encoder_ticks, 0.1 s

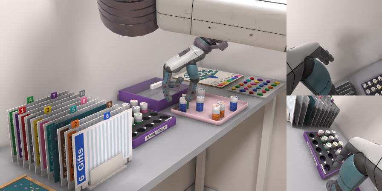R joints 104 56 -85 108 68 -50 20, 746 -175 899, 1 0 -100, 80 60 1, 24, tips 22 27 153, 22 89 155, 9 54 93. L joints 122 24 -55 85 58 -105 47, 832 66 1325, 0 0 -100, -100 0 0, 119, tips 22 14 152, 30 -130 154, 6 -130 154. Torso joints 429. Camera 145 890 1325, 54 -78 -33, -82 -57 0
3229,2683,1078,3273,2822,1481,2273,24,22,27,153,22,89,155,9,54,93,3437,2326,1422,3017,2704,857,2584,119,22,14,152,30,-130,154,6,-130,154,429

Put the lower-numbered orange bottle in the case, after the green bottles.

3221,2756,1079,3320,2832,1488,2264,24,22,27,153,22,89,155,9,54,93,3437,2326,1422,3017,2704,856,2584,119,22,14,152,30,-130,154,6,-130,154,429
